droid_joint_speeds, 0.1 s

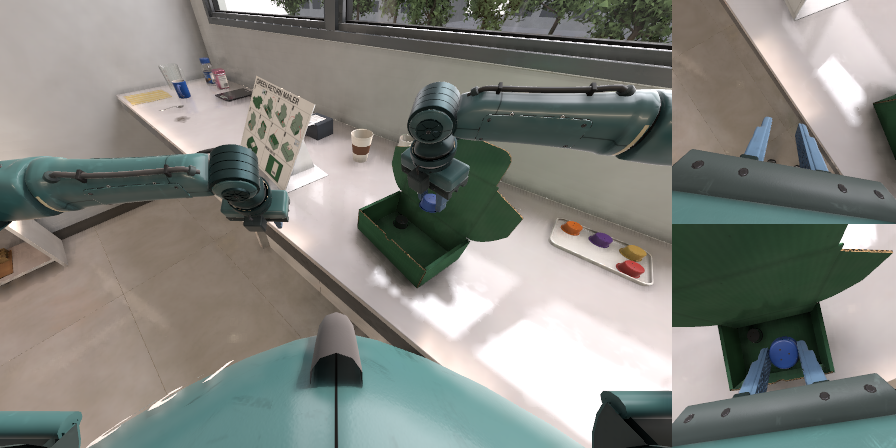R joints 104 38 -101 105 81 -98 122, 484 -205 1015, 22 -33 -92, -83 -55 0, 37. L joints 90 43 -94 121 63 -85 80, 464 151 964, 43 6 -90, 2 -100 -5, 34. Torso joints 396. Base. Head 0 46. Camera 110 0 1325, 70 0 -72, 0 -100 0

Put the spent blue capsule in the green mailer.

[-0.23, -0.69, -0.07, -0.95, -0.12, 0.20, -0.17, 0.74, 0.00, 0.01, 0.00, 0.00, 0.00, 0.00, 0.00, 0.69, -0.001, 0.000, 0.000, 0.00, 0.00, 0.00]
